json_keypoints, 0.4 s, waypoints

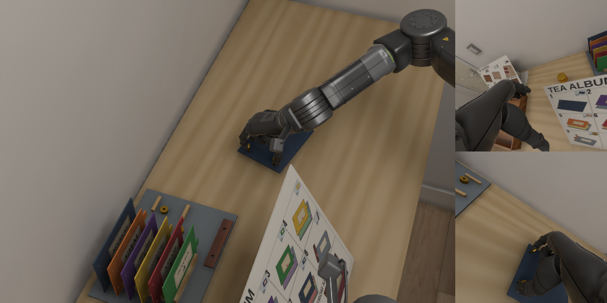R 486 -463 26, 1 0 -100, 75 -66 1, 49, tips 15 3 124, 15 88 125, 6 44 65, -10 41 58, -22 41 53. L 587 171 318, 0 0 -100, -100 0 0, 96, tips 15 12 123, 21 -106 124, 4 -106 125, -13 -107 122, -28 -104 102. Base. Camera 649 405 1116, -6 -63 -78, -99 13 -2
{"right": {"points": [484.6, -462.8, 146.2, 459.7, -440.3, 26.0, 511.4, -485.5, 26.4], "thumb": [15.1, 2.5, 124.4], "index": [14.9, 88.0, 125.3], "middle": [6.2, 44.5, 65.1], "ring": [-10.0, 41.0, 58.3], "little": [-21.6, 40.8, 52.8]}, "left": {"points": [588.1, 171.3, 437.9, 529.5, 171.1, 318.2, 645.5, 171.2, 317.7], "thumb": [15.1, 12.0, 123.1], "index": [21.1, -105.7, 124.2], "middle": [4.0, -106.2, 125.3], "ring": [-12.5, -106.9, 121.5], "little": [-28.1, -104.4, 102.2]}, "base": [0.0, 0.0, 0.000]}

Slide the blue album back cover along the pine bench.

{"right": {"points": [427.4, -435.4, 145.5, 409.3, -415.4, 25.5, 445.1, -455.6, 25.5], "thumb": [15.4, 10.4, 124.3], "index": [15.3, 79.9, 125.4], "middle": [6.2, 44.6, 65.1], "ring": [-10.5, 41.4, 57.9], "little": [-21.3, 40.6, 53.0]}, "left": {"points": [587.9, 170.9, 438.1, 529.4, 170.9, 318.3, 645.4, 170.9, 317.8]}, "base": [-0.1, 0.3, 0.000]}
